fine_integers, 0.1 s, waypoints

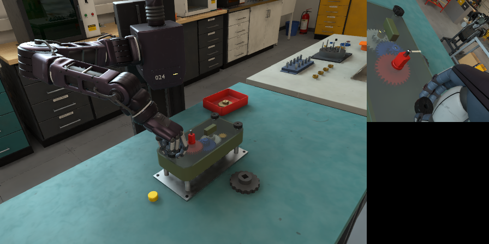R 506 -124 112, 0 -1 -100, 58 82 -1, 18, tips 12 24 104, 20 54 105, 5 56 105, -8 34 52, -17 34 47. Camera 1030 -274 518, -81 29 -51, 37 93 -6
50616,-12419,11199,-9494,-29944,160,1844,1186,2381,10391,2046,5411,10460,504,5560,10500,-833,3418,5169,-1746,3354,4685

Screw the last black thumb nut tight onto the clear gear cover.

50716,-12466,11281,-15184,-27545,64,381,1491,4293,9723,1904,4543,10163,461,4423,10096,-836,3412,5070,-1748,3342,4519
